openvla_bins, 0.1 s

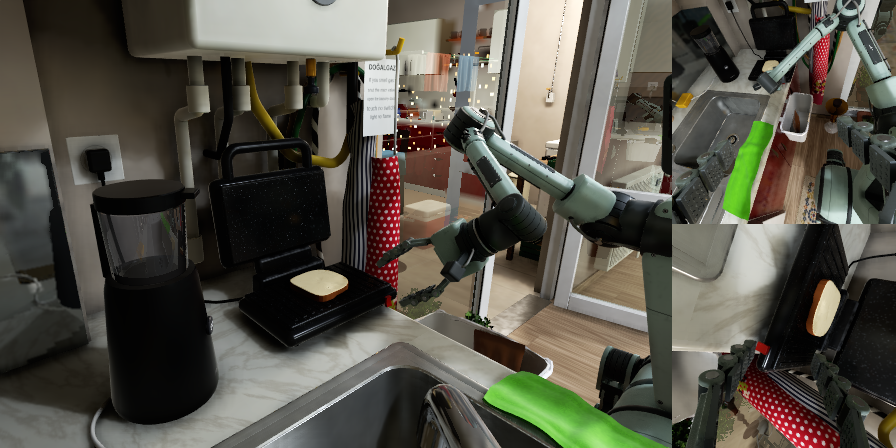R 114 102 771, -65 45 61, -51 -86 9, 70. L 551 -146 492, -71 48 51, 44 -26 86, 116. Camera 418, 1 -95 -31

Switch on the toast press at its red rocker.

126 133 133 127 130 127 153 128 128 128 128 128 128 255
